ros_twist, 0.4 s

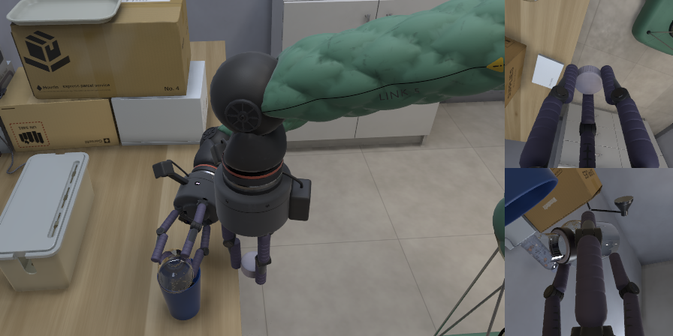R 793 29 171, 28 95 -16, -96 29 2, 59. L 684 121 272, -1 0 -100, -67 -74 0, 31. Camera 710 480 733, -5 -76 -65, -100 7 0

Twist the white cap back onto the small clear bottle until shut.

right_twist: {linear: {x: -0.004, y: 0.001, z: 0.001}, angular: {x: 0.00, y: 0.00, z: 0.00}}
right_gripper: {position: 0.050}
left_twist: {linear: {x: 0.000, y: 0.000, z: 0.000}, angular: {x: 0.00, y: 0.00, z: 0.00}}
left_gripper: {position: 0.000}
